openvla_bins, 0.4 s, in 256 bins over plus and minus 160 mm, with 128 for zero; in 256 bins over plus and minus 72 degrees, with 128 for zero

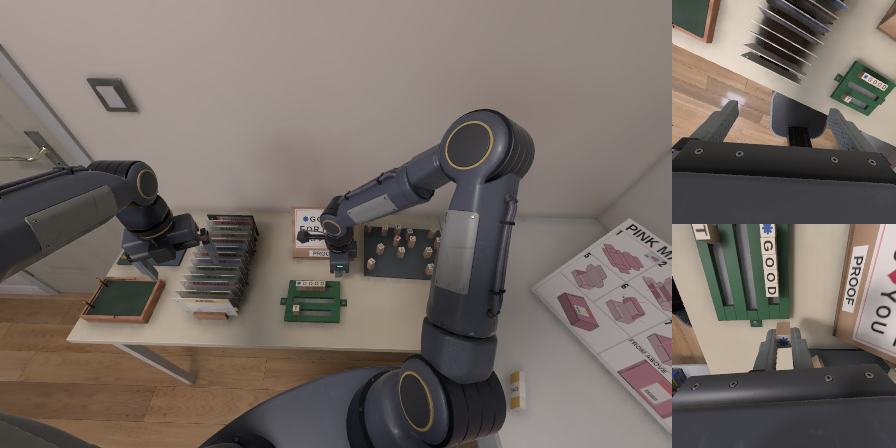R 7 126 779, 0 65 76, -3 -76 65, 16. L -314 86 583, 0 65 76, 94 -25 22, 110. Base. Camera 776, 0 -65 -76

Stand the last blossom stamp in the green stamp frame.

111 154 143 128 131 131 0 128 128 128 128 128 128 255 128 128 128
